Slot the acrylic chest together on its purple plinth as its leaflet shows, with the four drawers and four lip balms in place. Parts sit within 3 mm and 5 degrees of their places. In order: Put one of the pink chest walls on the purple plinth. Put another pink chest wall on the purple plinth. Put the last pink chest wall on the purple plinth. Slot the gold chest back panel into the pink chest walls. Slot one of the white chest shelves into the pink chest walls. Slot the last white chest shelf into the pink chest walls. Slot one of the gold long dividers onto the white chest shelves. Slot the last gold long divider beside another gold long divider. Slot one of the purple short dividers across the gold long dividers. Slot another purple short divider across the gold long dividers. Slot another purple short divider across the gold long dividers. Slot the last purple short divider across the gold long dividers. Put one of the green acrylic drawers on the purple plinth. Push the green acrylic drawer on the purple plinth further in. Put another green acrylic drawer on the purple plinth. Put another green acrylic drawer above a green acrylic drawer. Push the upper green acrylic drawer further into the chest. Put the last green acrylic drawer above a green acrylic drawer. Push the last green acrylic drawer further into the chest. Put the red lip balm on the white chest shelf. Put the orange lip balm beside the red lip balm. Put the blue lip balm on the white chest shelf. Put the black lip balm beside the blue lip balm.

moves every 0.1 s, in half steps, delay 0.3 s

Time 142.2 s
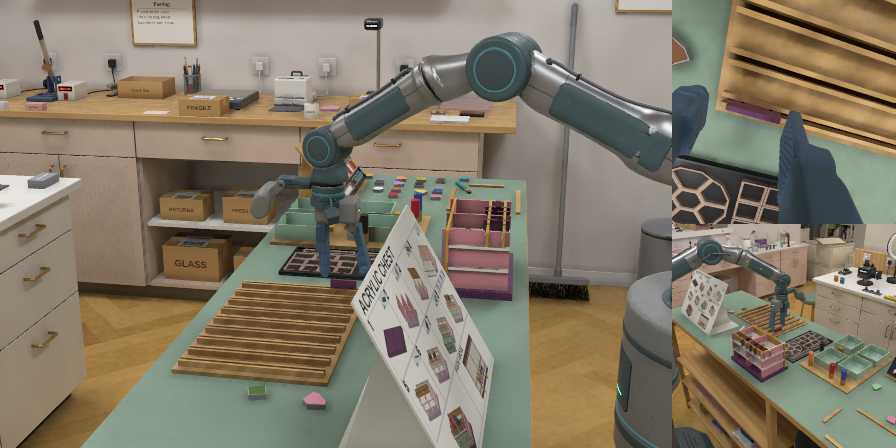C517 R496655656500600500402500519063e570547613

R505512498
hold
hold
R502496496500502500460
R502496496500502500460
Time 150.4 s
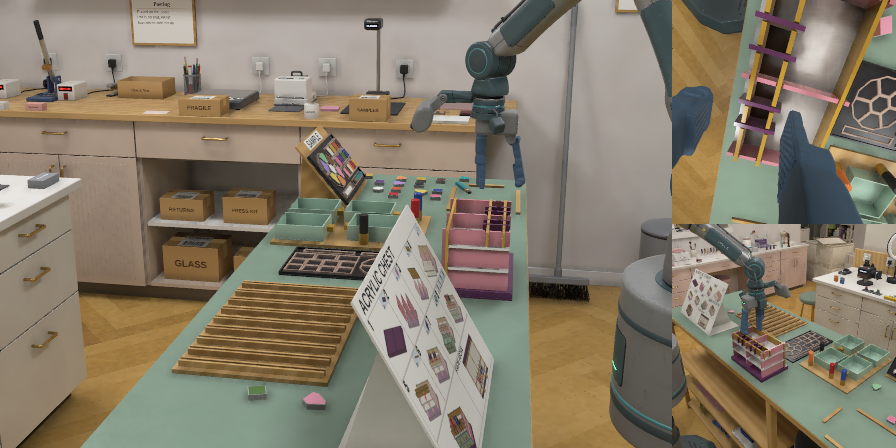C517 R577618691500600500402500521060e626500631

B508435499
B508432499
B508430499
B509427499
B510425499
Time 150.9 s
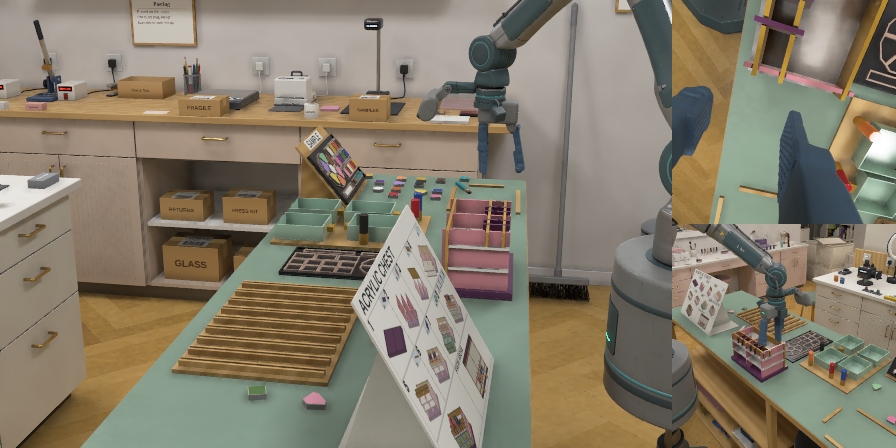C517 R584618726500600500402500521060e632500662

B510423499
B510423499
R502496496 B510422500
B510422500
B509421499
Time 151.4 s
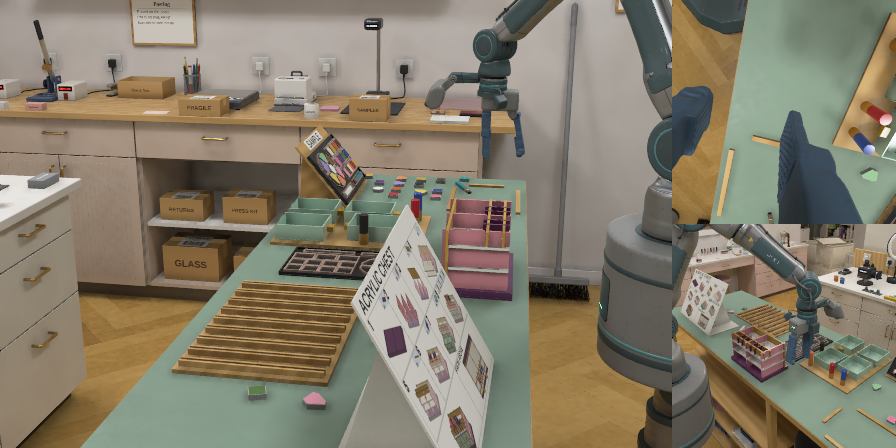C517 R591618761500600500402500521060e640500700

B509422499
B510423499
B510425499
B509427499
B508430500
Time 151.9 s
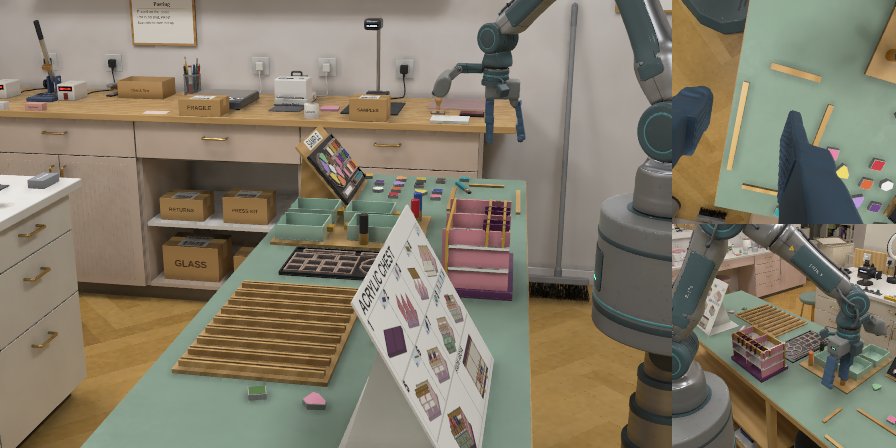C517 R599618801500600500402500521060e648499740

B508433500
B508436499
B508439499
B507443499
B507447500
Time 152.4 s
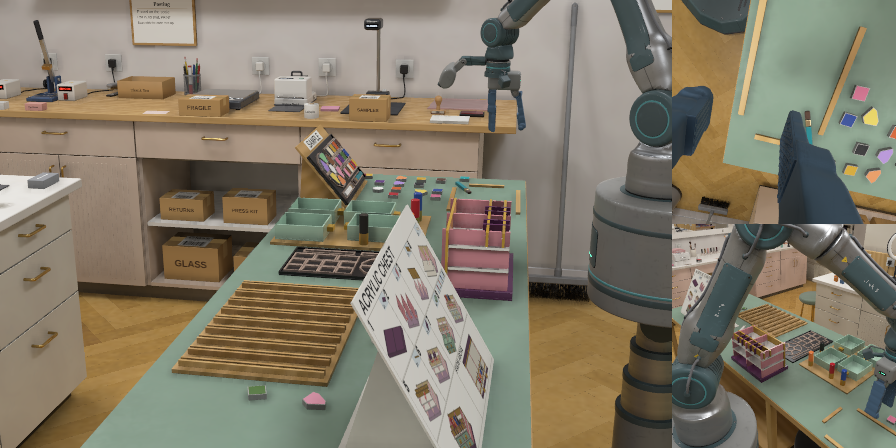C517 R607618836500600500402500522060e655499775

B506452500
B506456500
B505461499
B504467499
B503473500
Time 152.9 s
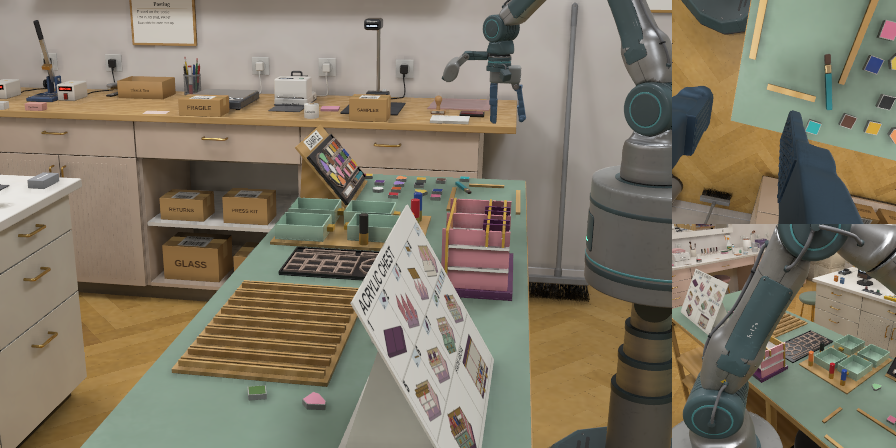C517 R612618862500600500402500522060e661499801

B503478500
B502483500
B501489500
hold
hold
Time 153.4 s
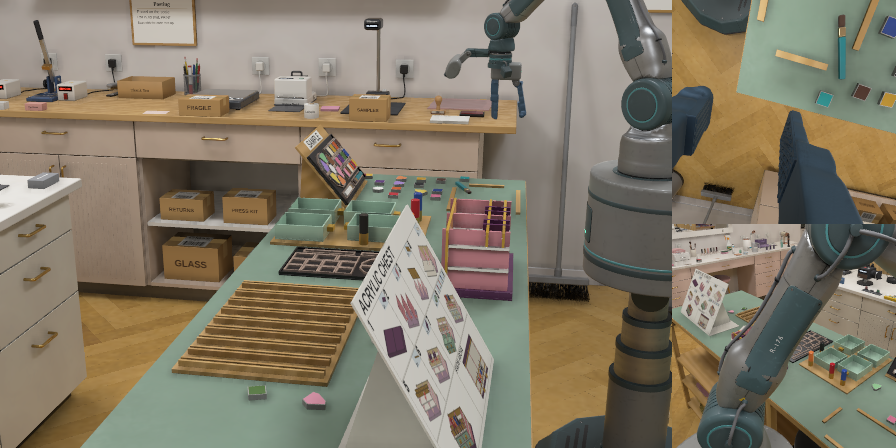C517 R615618876500600500402500522060e663499814

hold
R501498498
hold
hold
hold
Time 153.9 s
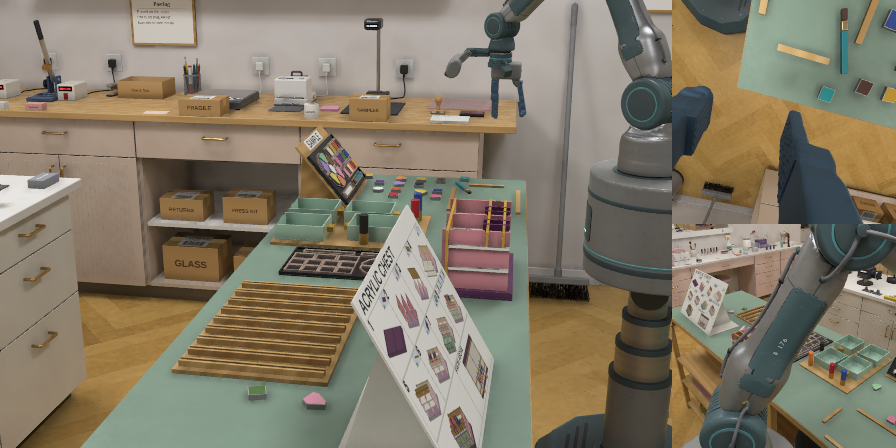C517 R615618877500600500402500522060e664499815

R493500488502496501460
R483504476502490501460
R471506464502484501460
R460508454504478502460
R444514436503470504480
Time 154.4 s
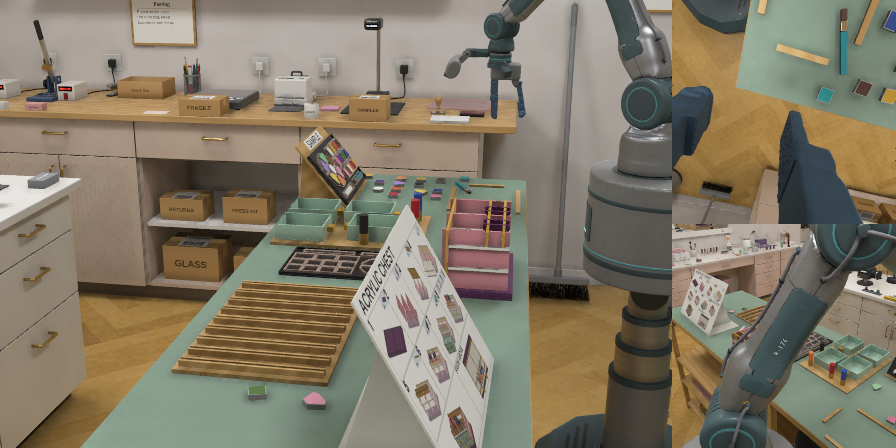C517 R614619875500600500402500519055e663499815

R432518419505462504500
R425520411505458504500
R423520410505458504500
R424522413505458504500
R424522413505458504500
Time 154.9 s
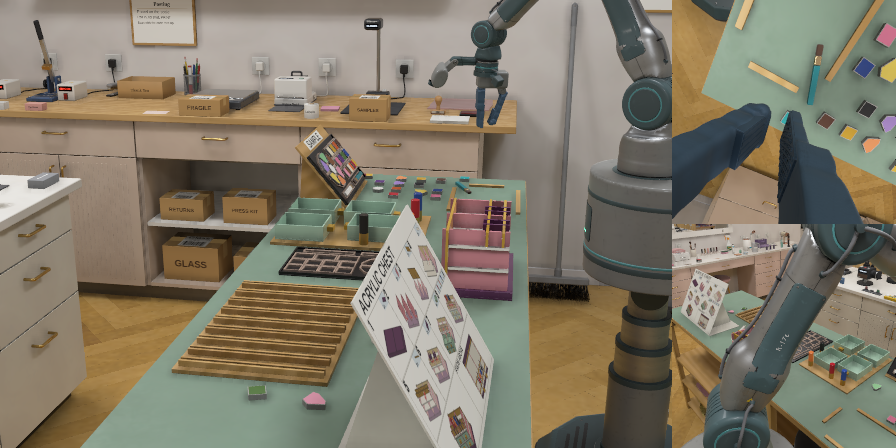C517 R596624856497600504401498487013e657499808

R423522410505458504500
R423520410505458504500
R422520412504458506500
R422522412504456506500
R421522414504456506500
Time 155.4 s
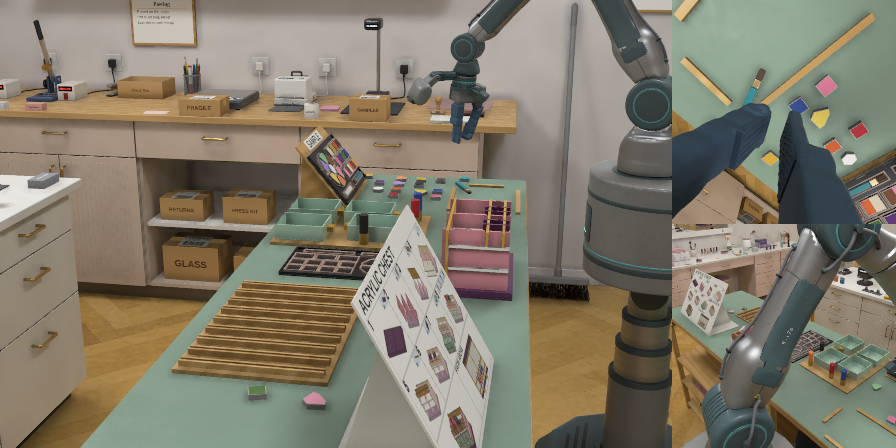C517 R578629837493600507411497455013e647502801

R422522412505458504500
R422520412505458504500
R422520412503458504500
R423522415503458504500
R423522415504458506500
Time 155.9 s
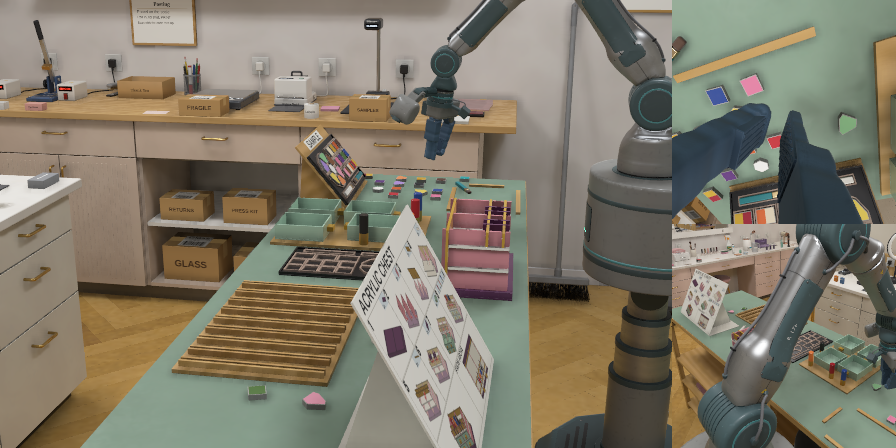C517 R556636812487599507437498422013e635507793

R422522412504458506500
R425522416504458506500
R433530426503464504500
R448538442503472504500
R470540466501482503500
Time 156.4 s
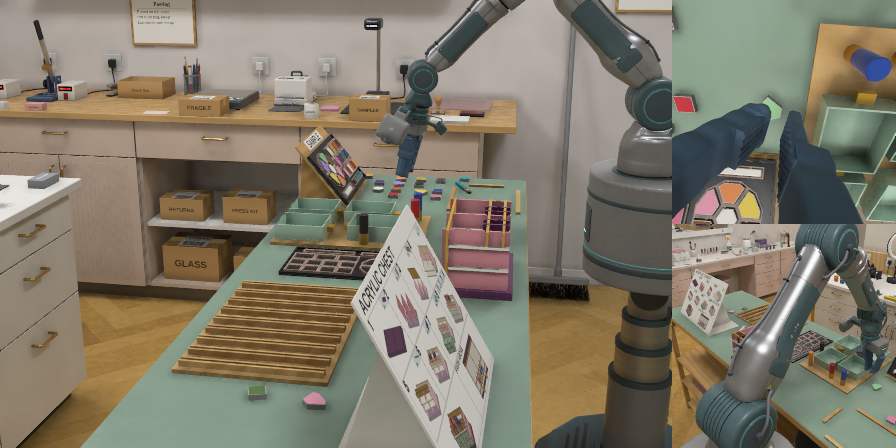C517 R537641793482598506467499406013e622517784

R489538486
R498522499
R502508501499500502500
hold
R504496502
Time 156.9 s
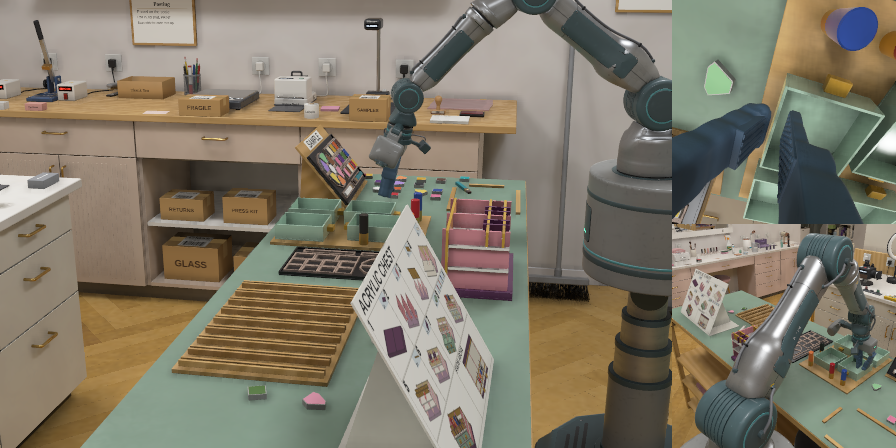C517 R529651784480598504480501402013e614525780

hold
hold
R503496504
R504496506
hold
hold
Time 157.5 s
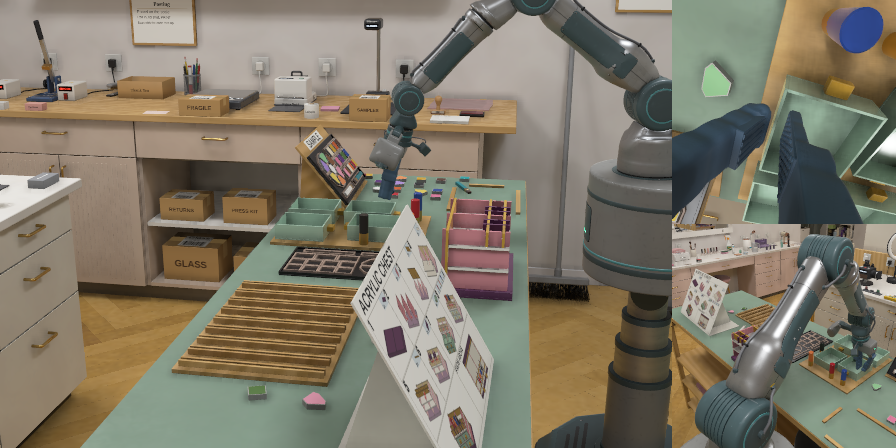C517 R529651784480598504481500402013e614525780

hold
R502514501
R501530503
R501538503
R503536504
R503528504
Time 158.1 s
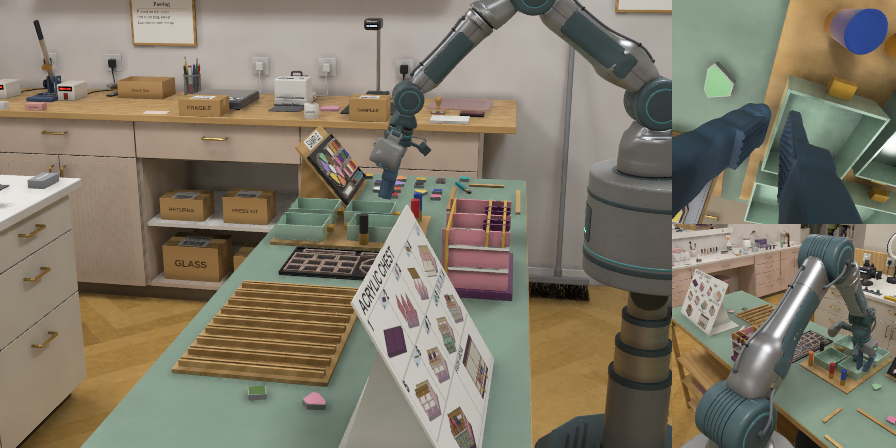C517 R530653785480598504481500402013e613527780

R504520506
R503508504
hold
hold
R502496501500500500486
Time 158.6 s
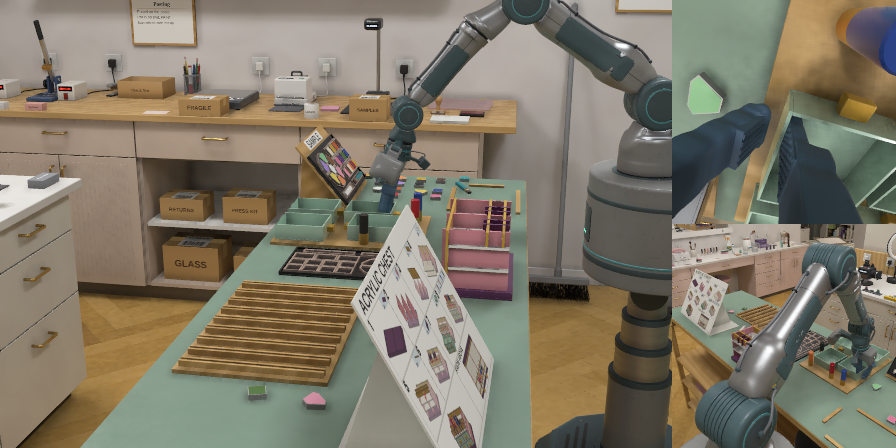C517 R529661786480598504481500402013e610530781

hold
hold
hold
R504494502
R504470502
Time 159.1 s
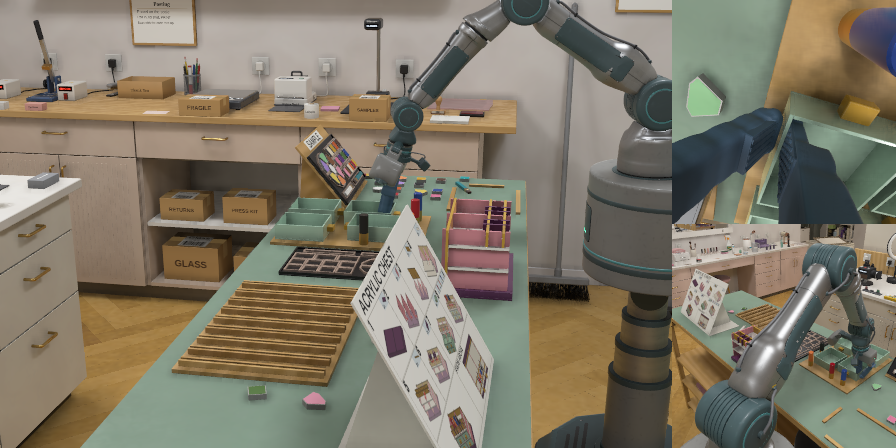C517 R529661786480598504481500402002e610530781

R507440499
R522412491
R541404480
R566416465
R586442455
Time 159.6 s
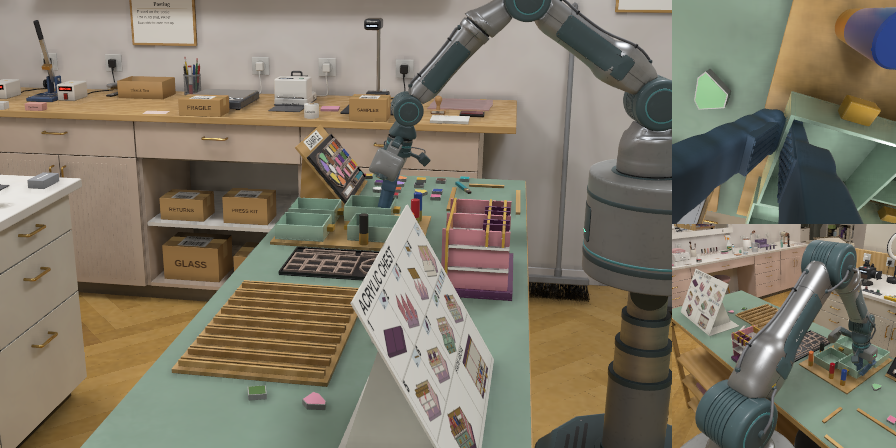C517 R530654785480598504481500402002e615524780

R599470450
R603486447
R604494445
R604496445
R606496444
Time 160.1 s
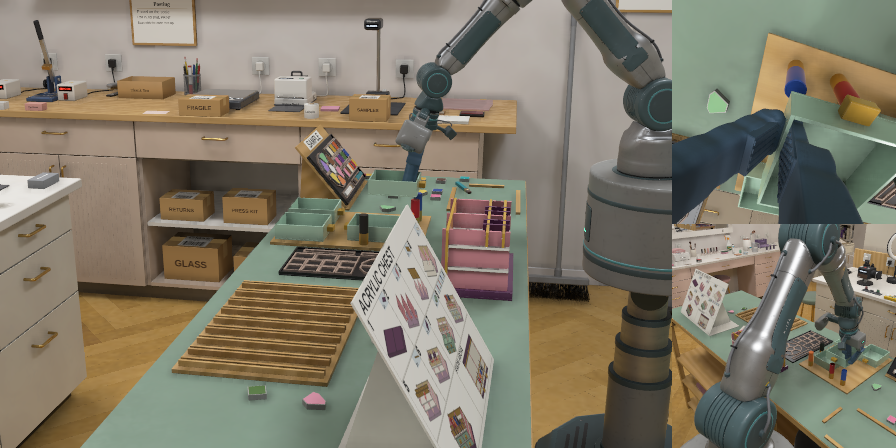C517 R549639775479598505481501402002e632508775

R606494444
R606494444
R605496446
R605496446
R604496445
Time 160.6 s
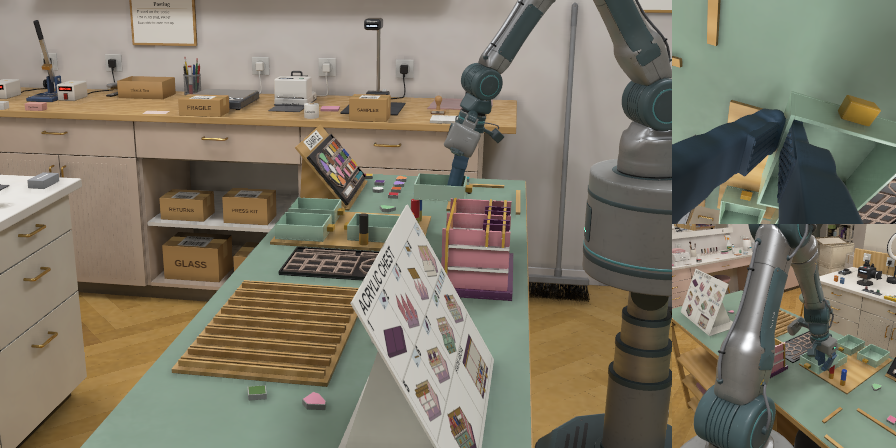C517 R575638760479598505481501402002e648499768

R604496443
R604496443
R604498441
R600500435
R586506421
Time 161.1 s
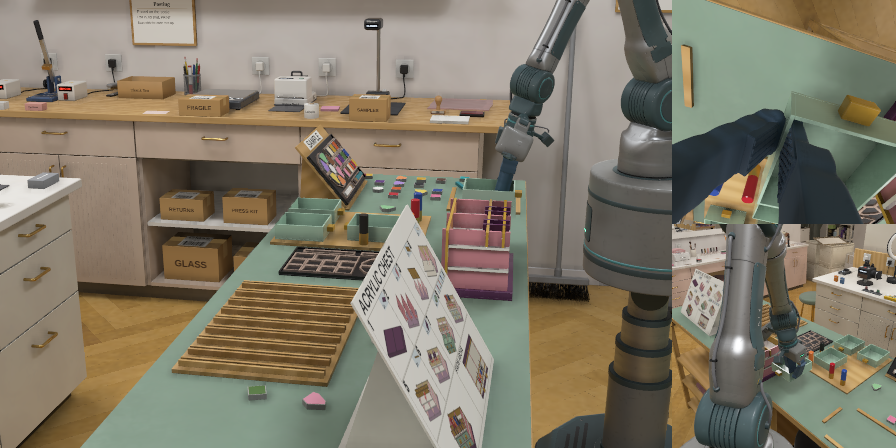C517 R604637744479598505481501402002e663494764

R570514409
R548522399
R527528391
R505532387
R489534388
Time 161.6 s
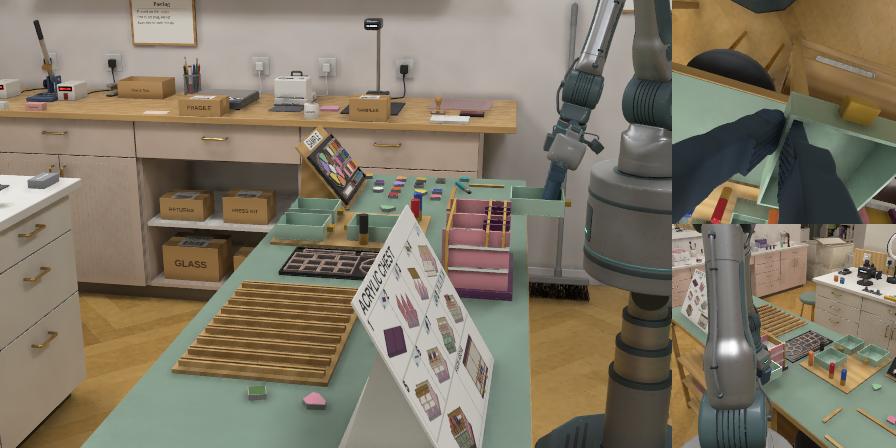C517 R622639726479598505481501402002e669494754

R482534389
R480534389
R479534390
R478534392
R474532406
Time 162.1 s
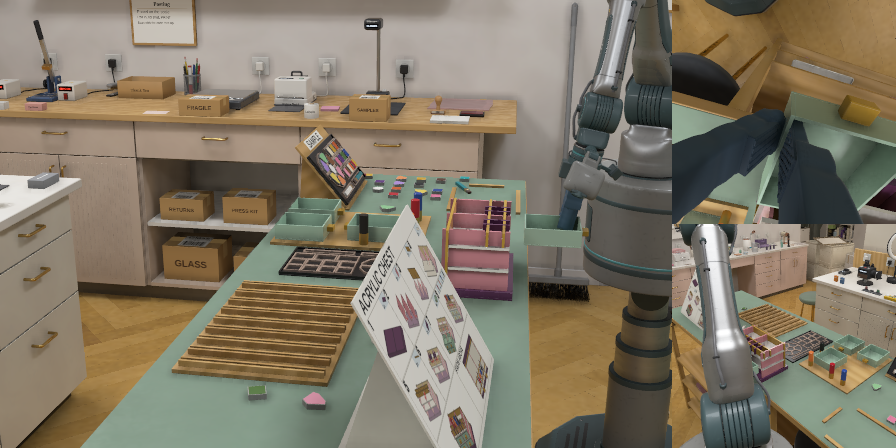C517 R621649696480598505481501402002e662504733

R471528422
R467522449
R468514469
R479506488
hold
